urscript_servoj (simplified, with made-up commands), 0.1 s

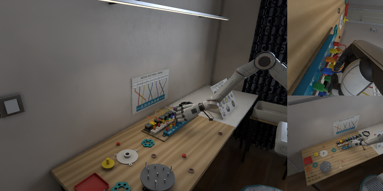R joints -4 46 103 -36 -48 -30, 806 153 79, 84 -7 -54, 10 100 3, 0, tips 24 50 155, 25 83 157, 9 61 105, -14 57 94, -30 55 85. Torso joints 536. Base. Camera 273 1262 717, 57 -74 -35, -79 -61 1
servoj([-0.0656, 0.7971, 1.7933, -0.6306, -0.8422, -0.5165])
rq_move(254)
set_thumb([0.024, 0.050, 0.155])
set_index([0.025, 0.083, 0.157])
set_middle([0.009, 0.061, 0.105])
set_ring([-0.014, 0.057, 0.094])
set_little([-0.030, 0.055, 0.085])
set_torso([0.536])
set_base([0.000, 0.000, 0.0000])

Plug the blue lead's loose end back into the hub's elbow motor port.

servoj([-0.0686, 0.7959, 1.7962, -0.6243, -0.8410, -0.5200])
rq_move(255)
set_thumb([0.024, 0.055, 0.155])
set_index([0.026, 0.078, 0.157])
set_ring([-0.014, 0.058, 0.094])
set_base([0.000, 0.000, -0.0001])
